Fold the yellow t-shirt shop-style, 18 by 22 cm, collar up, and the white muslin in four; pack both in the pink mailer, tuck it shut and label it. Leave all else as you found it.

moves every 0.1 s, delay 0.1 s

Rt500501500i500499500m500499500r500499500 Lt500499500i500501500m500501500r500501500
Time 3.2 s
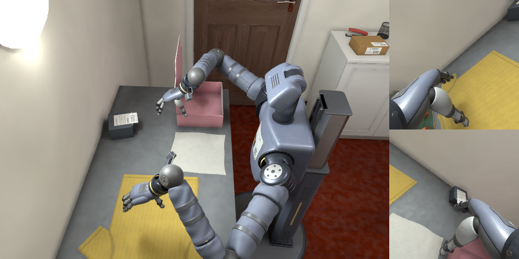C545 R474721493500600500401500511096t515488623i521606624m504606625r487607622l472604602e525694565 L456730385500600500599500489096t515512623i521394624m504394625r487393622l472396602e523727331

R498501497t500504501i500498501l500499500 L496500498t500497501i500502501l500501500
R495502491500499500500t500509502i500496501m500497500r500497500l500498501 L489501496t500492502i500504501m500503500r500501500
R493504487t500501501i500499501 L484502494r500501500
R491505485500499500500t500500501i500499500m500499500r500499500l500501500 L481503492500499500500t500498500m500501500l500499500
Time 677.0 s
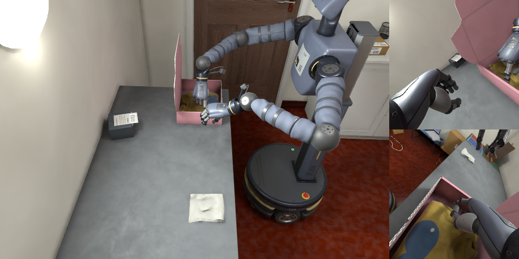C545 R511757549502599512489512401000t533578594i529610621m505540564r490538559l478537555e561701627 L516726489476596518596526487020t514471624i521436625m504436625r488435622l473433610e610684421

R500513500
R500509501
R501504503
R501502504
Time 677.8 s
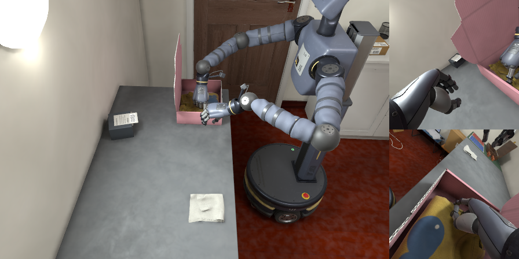C545 R511763551502599512489512401000t533578594i529610621m505540564r490538559l478537555e563704628 L516726489476596518596526487020t514471624i521436625m504436625r488435622l473433610e610684421

R501500505
R501500505
R500499505
R500499505
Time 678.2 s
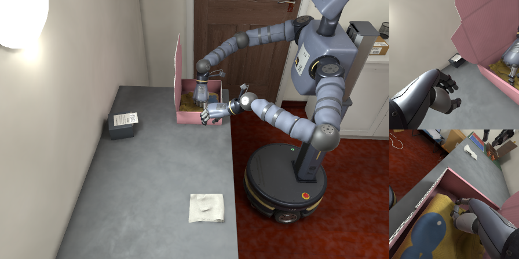C545 R511763553502599512488512401000t533578594i529610621m505540564r490538559l478537555e563704630 L516726489476596518596526487020t514471624i521436625m504436625r488435622l473433610e610684421

R500500505
R501500505
R501500504
R500498497
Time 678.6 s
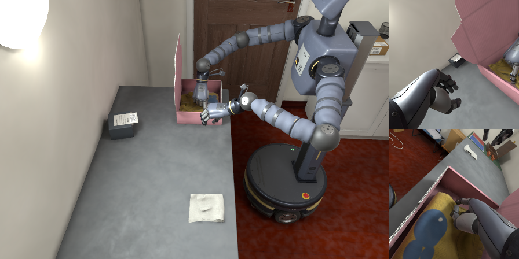C545 R511763555502599512488512401000t533578594i529610621m505540564r490538559l478537555e564704632 L516726489476596518596526487020t514471624i521436625m504436625r488435622l473433610e610684421

R499496491
R499494490
R500492493
R500488496
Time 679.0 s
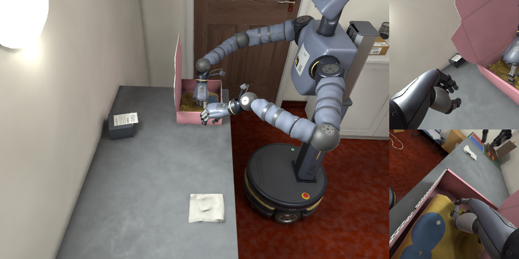C545 R511761553502599512488512401000t533578594i529610621m505540564r490538559l478537555e563704630 L516726489476596518596526487020t514471624i521436625m504436625r488435622l473433610e610684421

R500485497e497490500
R500484497
R500483498
R500483499
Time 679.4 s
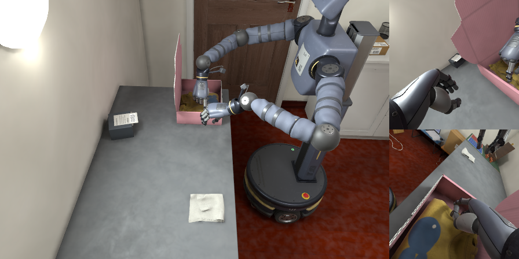C545 R511755551502599512489512401000t533578594i529610621m505540564r490538559l478537555e562700629 L516726489476596518596526487020t514471624i521436625m504436625r488435622l473433610e610683421

R500483500
R500484501
R500484501
R500484500
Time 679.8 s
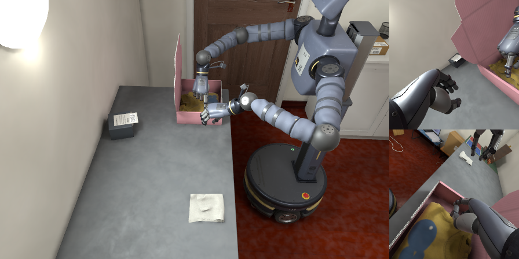C545 R511748551502599512489512401000t533578594i529610621m505540564r490538559l478537555e561697630 L516726489476596518596526487020t514471624i521436625m504436625r488435622l473433610e610683421

R499485500
R499486500
R500486500
R500487500
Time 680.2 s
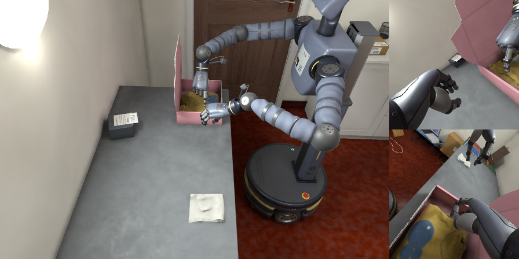C545 R511741551502599512488512401000t533578594i529610621m505540564r490538559l478537555e560694630 L516726489476596518596526487020t514471624i521436625m504436625r488435622l473433610e610683421

R500489500
R500493500
R500497500
hold
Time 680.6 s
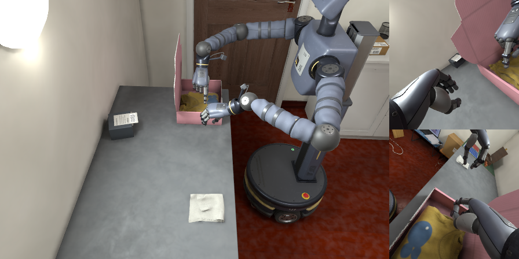C545 R511737551502599512488512401000t533578594i529610621m505540564r490538559l478537555e560692630 L516726489476596518596526487020t514471624i521436625m504436625r488435622l473433610e610683421

hold
Rt500499502m500500501
Rt499485515i498499501m500499512r500499502l500500501
Rt494456530i495497502m500511541r500497525l502495511
Rt489433529i493498502m499541557r498526558l500506540
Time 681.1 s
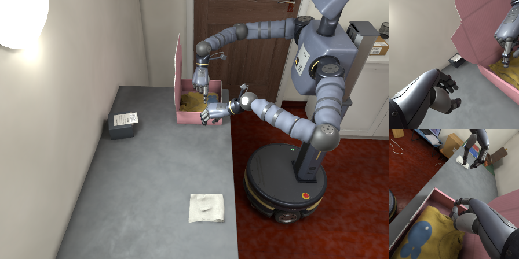C545 R511737551502599512488512401000t532570604i528610622m505538571r490537560l478537556e560692630 L516726489476596518596526487020t514471624i521436625m504436625r488435622l473433610e610683421

Rt486433515i494496502m499564546r497562558l496540552
Rt488456501i497497501m499555520r498564535l493571533
Rt492474496i499498501r500541507l496557509
Rt496486496m500511499r500515498
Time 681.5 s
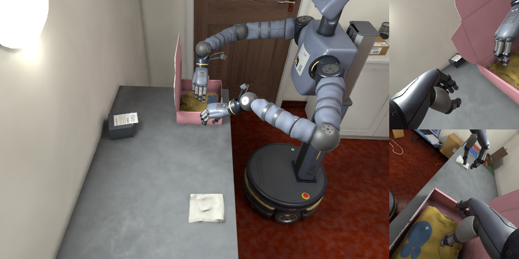C545 R511737551502599512488512401089t518499626i521606624m504600626r487594624l474587609e560692630 L516726489476596518596526487020t514471624i521436625m504436625r488435622l473433610e610683421

Rr500510498l499510495
hold
hold
hold
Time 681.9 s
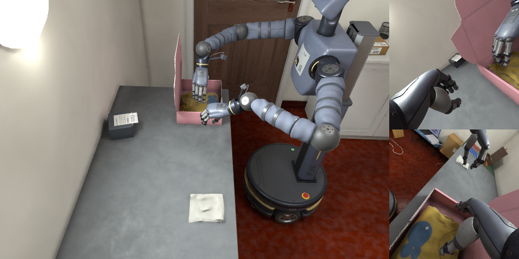C545 R511737551502599512488512401096t515488623i521606624m504606625r488606622l472604602e560692630 L516726489476596518596526487020t514471624i521436625m504436625r488435622l473433610e610683421

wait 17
R500499501t500502501i500499500m500499500r500499500l500499500 L500500501
R502496507499504500500t500515502i500491501m500491500r500490500l500493504e502496511 L501500507499501500500
R504493513497509500500t500517502i500487501m500488500r500488500l500492504e505495522 L502501514499502499500
R506491517496512500500i500486501m500488500r500488500e507497526 L503501518499502499500
R506491517496512500500t500510500i500488500m500488500r500488500l501493503 L503501520499502499500
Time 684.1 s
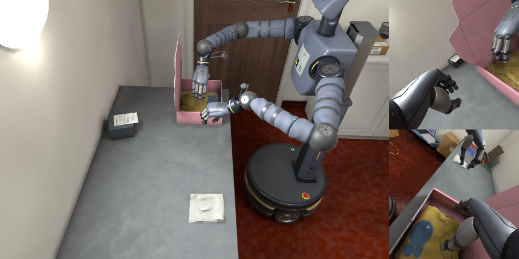C545 R511735554502599510482510402083t515500625i521597625m504598625r488598622l472599605e561691635 L517726492477596517596525486020t514471624i521436625m504436625r488435622l473433610e608684422

R506491516497513500500t500510500i500488500m500488500r500488500l500491503 L503502520499503499500
R507492515497513500500t500510500i500489500m500488500r500488500l500484503 L503502520499503499500i500499500m500499500r500499500
R507493514496514500500t500509500i500488500m500488500r500488500l500484501 L503502521499503499500
R506495513496514500500t500508500i500489500m500488500r500488500l500488500 L503502522
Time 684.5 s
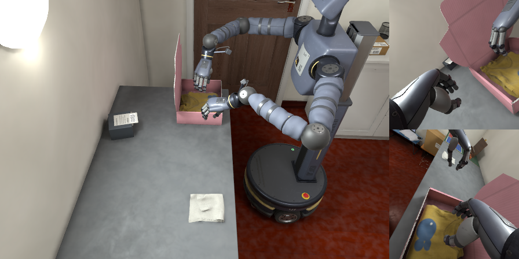C545 R514731561503600504463505407055t515512625i521581626m504584625r488583622l472587609e565690646 L518727501479596517595524482020t514471624i521435625m504435625r488435622l473433610e602686425

R506497511496514500500t500508500i500494500m500495500r500495500l500496500 L503502522499503499500t501501500e485501508
R506499508496515501500t500502500i500496500m500495500r500495500l500496500 L503502522499503499500l500499500e485501508
R506500507496515501500t500504500m500496500 L503502522499503499500e484503510
R506500506496515501500t500504499i500496500m500498500r500496500l500496500 L504503523499503499500e484502510
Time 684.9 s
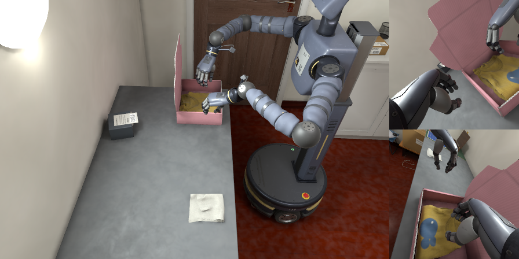C545 R517730565503600497444499417036t515521625i521571626m504573625r488573622l472575609e570691655 L519728510481597516595522477022t515471624i521435625m504435625r488434622l473433610e595687428

R506500506497515502500i500499500m500498500 L503502523499503499500
R506500505497515502500t500506498i500496499m500498499r500498500 L503501523499503499500t500501500
R506500504496514502500t500501500i500499500m500498500 L503502522499503499500
R506501504497514502500t500502500i500497500m500499500r500499500l500499500 L503502521499503499500
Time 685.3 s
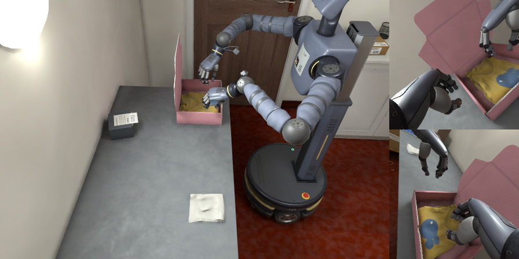C545 R519730568499600491426493433028t515526624i521568625m504570625r488569622l472571609e573692660 L521729520484597515594520473022t515472624i521435625m504435625r488434622l472432610e588688433

R506501504497514502500t500499501i500501500m500499500 L503502521499503499500
R506501503497514503500t500503500i500497500r500499500l500498500 L503502521500503500500i500499500m500499500r500499500
R506501502498513503500t500500501i500501500m500498500 L503502520500502500500
R505501501498512502500t500503500i500497500m500499500r500499500 L502501518499502499500
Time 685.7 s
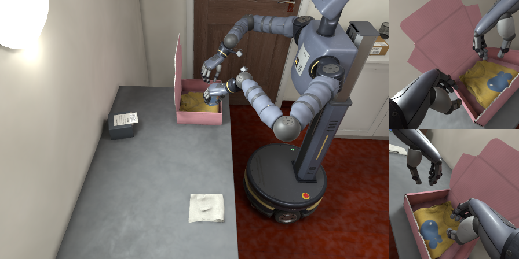C545 R522730569493599487414487450026t515527624i521567625m504568625r488568622l472570609e576694663 L522730530485598515593519468023t515472624i521435625m504434625r488434622l472432610e582690439

R505502500498511502500t500499500i500501500m500498500r500499500e500503499 L502501517499503499500
R504502500498510502500m500499500 L502502516
R502501500499506501500t500499500i500501500 L502501510499501500500
hold
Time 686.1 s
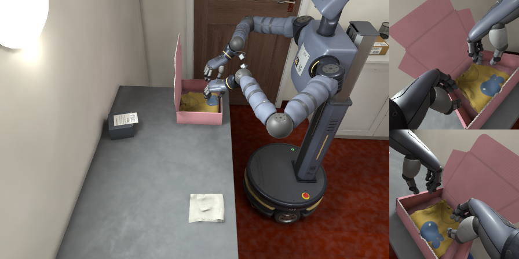C545 R523731569487598485407483466024t515528624i521566625m504566625r488567622l472569609e576696662 L523731537487598514592517465024t515472624i521434625m504434625r488433622l472432610e577691444

hold
L500500499
hold
hold
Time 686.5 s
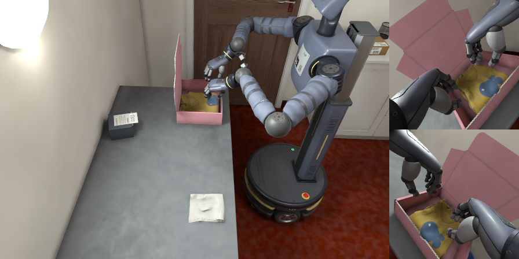C545 R523731569487598486407483468024t515527624i521566625m504566625r488567622l472569609e576697662 L523731538487598514592517465024t515472624i521434625m504434625r488433622l472432610e576691445

B500500499
B500500494
B500500487
B500500479
B500500473
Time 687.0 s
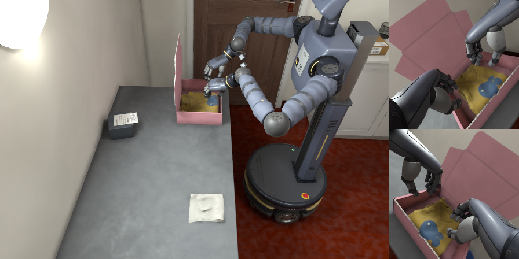C545 R524731571486598486406483469024t515527624i521566625m504566625r488567622l472569609e578697663 L523731540487598514591517463024t515472624i521434625m504434625r488433622l472432610e574691446

R501500502 L500500502 B500500466
B500500460
B500500454
R500500500500501500500 B500500449
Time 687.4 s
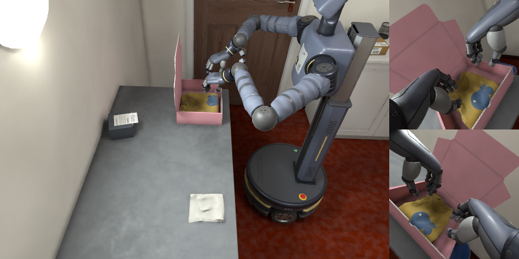C545 R526731585485598487404483479024t515527624i521566625m504566625r488567622l472569609e590697671 L522731554489598515587517454024t515472624i521434625m504434625r488433622l472432610e563691455

B500500444
B500500439
R501500501 B500500434
B500500430
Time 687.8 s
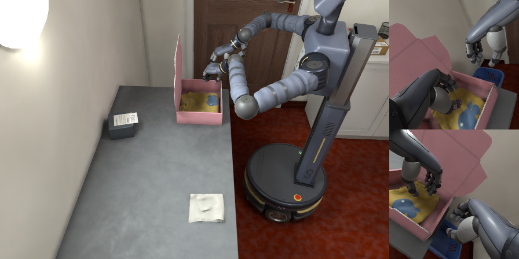C545 R533731606483598490402483496024t515527624i521566625m504566625r488567622l472569609e610697680 L523731576491598517578517440024t515472624i521434625m504434625r488433622l472432610e548691472

L501499501 B500500426
B500500423
B500500421
L500500500500501500500 B500500419
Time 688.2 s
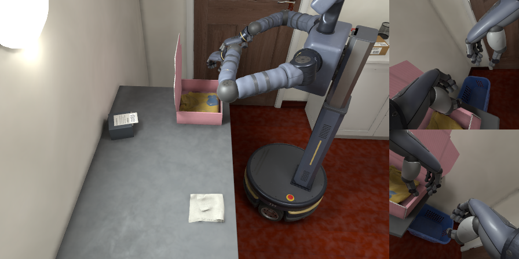C545 R548731633481598494403483518024t515527624i521566625m504566625r488567622l472569609e639697687 L532731606495598518563517424024t515472624i521434625m504434625r488433622l472432610e532691499

B500500417
B500500416
L501500500 B500500416
B500500416
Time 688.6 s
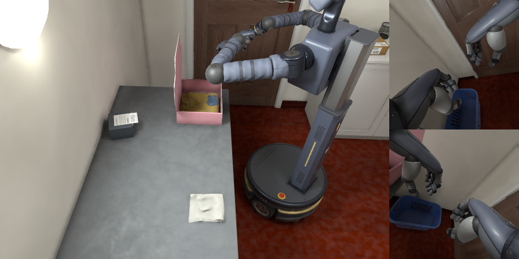C545 R570731657481598499411483542024t515527624i521566625m504566625r488567622l472569609e673697687 L548731635500598519541517410024t515472624i521434625m504434625r488433622l472432610e522691531

B500500417
B500500419
B500500421
B500500423
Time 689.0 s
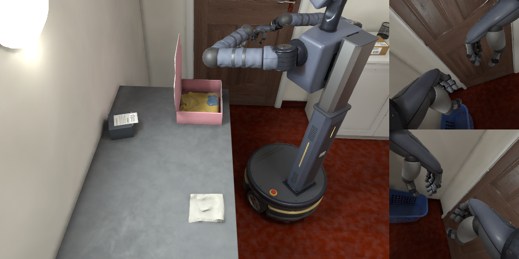C545 R599731675481598504424483563024t515527624i521566625m504566625r488567622l472569609e705697679 L572731660505598518517517403024t515472624i521434625m504434625r488433622l472432610e520691565

B500500426
B500500430
B500500435
B500500439
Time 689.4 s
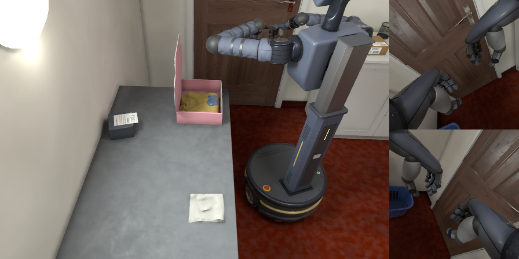C545 R628731685482598508441483579024t515527624i521566625m504566625r488567622l472569609e732697664 L598731676509598516495517402024t515472624i521434625m504434625r488433622l472432610e526691596

B500500444
L499499499 B500500449
B500500455
B500500461
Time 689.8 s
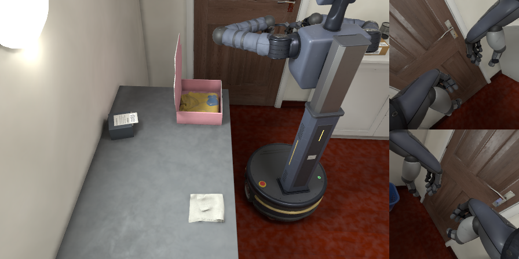C545 R651731688484598511455483588024t515527624i521566625m504566625r488567622l472569609e750697649 L619731684512598515478517404024t515472624i521434625m504434625r488433622l472432610e535691618

R499500500 L499500500 B500500467
B500500473
R499500500 L499500500500499499500 B500500480
B500500487
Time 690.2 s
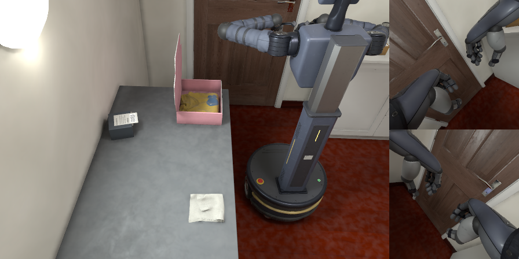C545 R664731688485598513465483592024t515527624i521566625m504566625r488567622l472569609e759697639 L633731687513598513468517407024t515472624i521434625m504434625r488433622l472432610e542691630

R498499500 L499500499500500500500 B500500494
B498500499
L499500500 B492500501
B484500501
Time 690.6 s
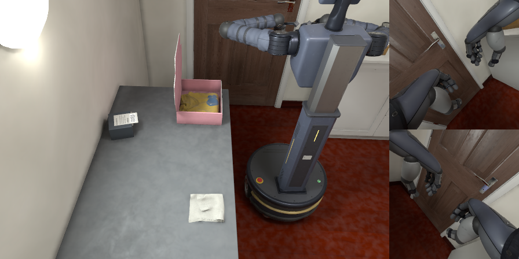C545 R667731687486598513467483593024t515527624i521566625m504566625r488567622l472569609e760697636 L636731687514598513466517408024t515472624i521434625m504434625r488433622l472432610e544691632

R501499497501499500500 B477500500
B470500500
R500499498 B463500500
B457500500
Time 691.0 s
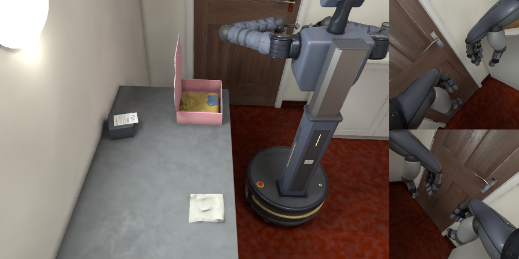C545 R667731678485598513466482592024t515527624i521566625m504566625r488567622l472569609e761697626 L636731678514598513466517408024t515472624i521434625m504434625r488433622l472432610e543691623

B452500500
B447500501
B442500501
B438500500
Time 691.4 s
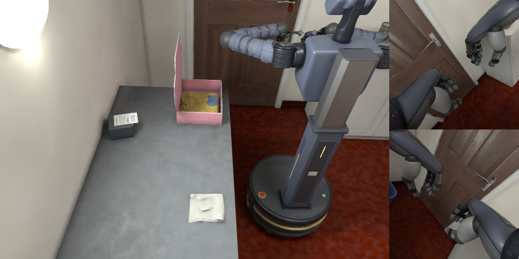C545 R667731657485598513466482592024t515527624i521566625m504566625r488567622l472569609e761697606 L636731657514598513466517407024t515472624i521434625m504434625r488433622l472432610e543691602

B434500500
B432500500
B430500501
B429500501
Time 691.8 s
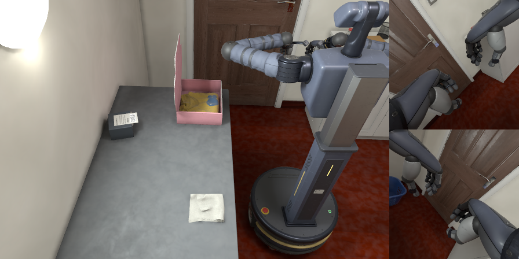C545 R667731628485598514466482592024t515527624i521566625m504566625r488567622l472569609e760697577 L635731628514598513466517407024t515472624i521434625m504434625r488433622l472432610e543691573

B429500501
B429500500
B430500500
B433500500
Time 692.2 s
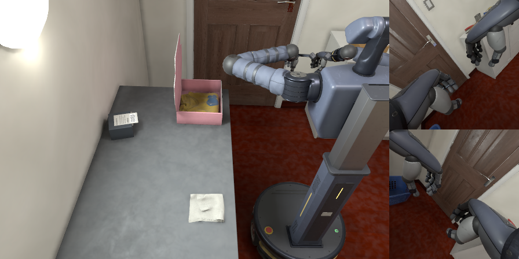C545 R666731597485598514466482592024t515527624i521566625m504566625r488567622l472569609e760697546 L635731597514598513466517407024t515472624i521434625m504434625r488433622l472432610e543691542

B436500500
B439500501
B442500501
B447500500
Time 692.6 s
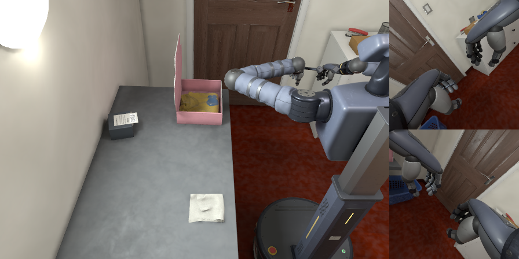C545 R666731568485598514466482592024t515527624i521566625m504566625r488567622l472569609e760697518 L635731568514598513466517407024t515472624i521434625m504434625r488433622l472432610e543691513

B453500500
B459500500
B465500500
B472500500
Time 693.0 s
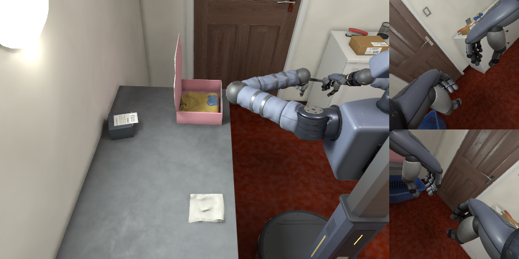C545 R666731547485598514466482592024t515527624i521566625m504566625r488567622l472569609e760697496 L635731546514598513466517407024t515472624i521434625m504434625r488433622l472432610e543691491

B479500500
B486500500
B494500500
B499500503
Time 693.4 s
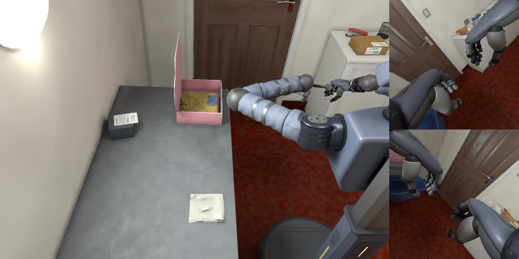C545 R666731537485598514466482592024t515527624i521566625m504566625r488567622l472569609e760697486 L635731537514598513466517407024t515472624i521434625m504434625r488433622l472432610e543691482

B500500508
B500500514
B500500521
L499499499 B500500528
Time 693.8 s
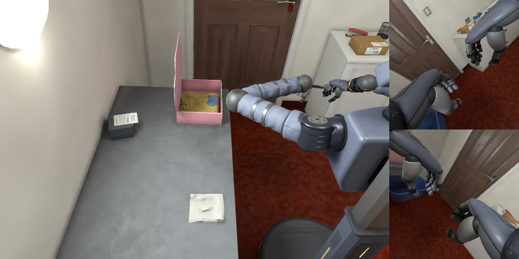C545 R664731537485598513464482591024t515527624i521566625m504566625r488567622l472569609e758697488 L632731536513598513468517407024t515472624i521434625m504434625r488433622l472432610e541691479

R499500500 L499500500 B500500535
B500500540
R499500500 B500500546
L499500499 B500500551
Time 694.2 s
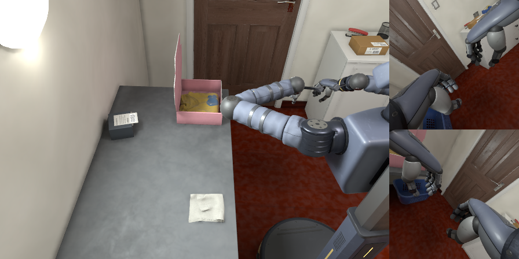C545 R650731537484598512455482587024t515527624i521566625m504566625r488567622l472569609e749697498 L619731533512598515478517404024t515472624i521434625m504434625r488433622l472432610e534691467

B500500557
B500500562
R499500500 B500500566
B500500569
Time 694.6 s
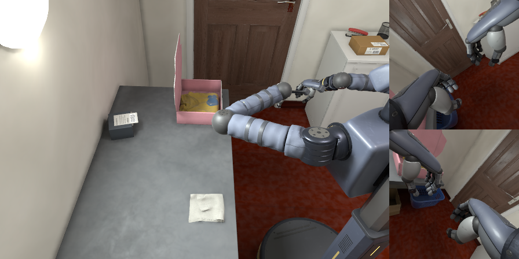C545 R627731534482598509440482578024t515527624i521566625m504566625r488567622l472569609e732697513 L597731525509598517495517402024t515472624i521434625m504434625r488433622l472432610e525691445

B500500573
B500500577
L500499499500499500500 B500500579
B500500581
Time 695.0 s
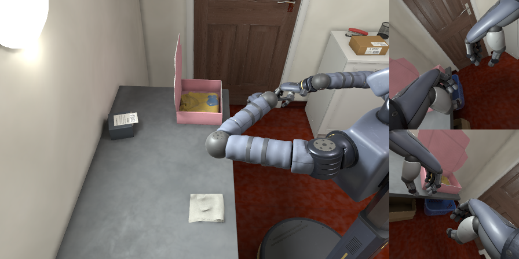C545 R599731525481598504424482563024t515527624i521566625m504566625r488567622l472569609e706697527 L572731509505598518517517403024t515472624i521434625m504434625r488433622l472432610e520691415

B500500582
L500500500 B500500584
B500500584
R500500499 B500500584
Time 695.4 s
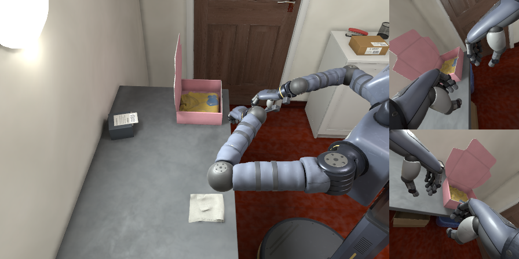C545 R571731507480598499411482542024t515527624i521566625m504566625r488567622l472569609e673697536 L549731485501598519541517410024t515472624i521434625m504434625r488433622l472432610e521691381

B500500583
B500500582
B500500580
B500500577
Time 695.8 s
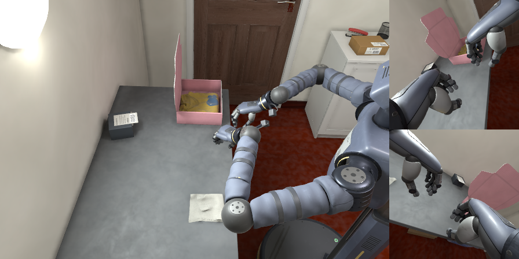C545 R548731482481598494403482518024t515527624i521566625m504566625r488567622l472569609e639697536 L532731455496598519562517424024t515472624i521434625m504434625r488433622l472432610e532691348

B500500574
B500500571
B500500568
B500500564
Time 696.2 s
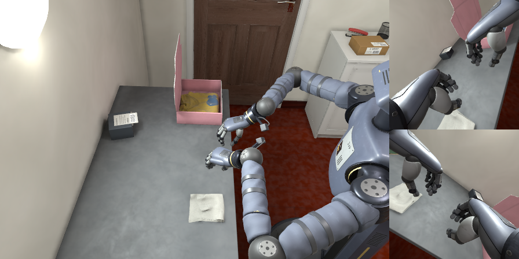C545 R533731456483598490402482496024t515527624i521566625m504566625r488567622l472569609e610697529 L523731426492598517578517440024t515472624i521434625m504434625r488433622l472432610e548691321

B500500558
R501499501 B500500553
B500500548
B500500542
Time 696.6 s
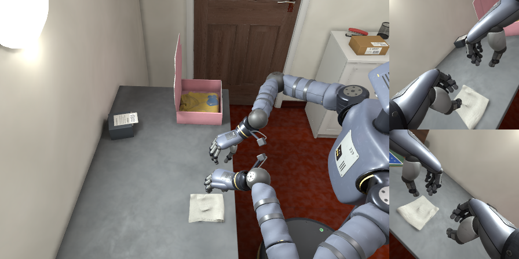C545 R526731432485598487404482478024t515527624i521566625m504566625r488567622l472569609e588697519 L522731401489598515588517455024t515472624i521434625m504434625r488433622l472432610e565691303

L500500501 B500500536
R500500501 B500500530
B500500523
B500500516
